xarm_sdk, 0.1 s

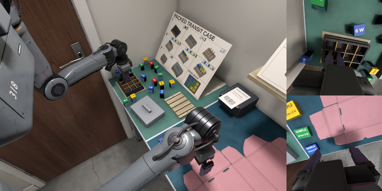R 414 -168 134, 0 0 -100, 0 -100 0, 94. L 348 419 35, 0 0 -100, 11 -99 1, 14. Base. Camera 239 -351 739, 15 64 -75, 92 -37 -13
right.set_servo_cartesian([414.0, -168.1, 133.8, -180.0, 0.0, 0.0])
right.set_gripper_position(850)
left.set_servo_cartesian([347.8, 419.5, 35.0, 179.7, -0.1, 6.4])
left.set_gripper_position(125)
base.move(0.0, 0.0, 0.0)

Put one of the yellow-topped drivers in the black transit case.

right.set_servo_cartesian([414.1, -168.1, 133.9, -180.0, 0.0, 0.0])
left.set_servo_cartesian([347.8, 419.5, 35.1, 179.7, -0.2, 6.4])
base.move(0.0, -0.2, 0.0)
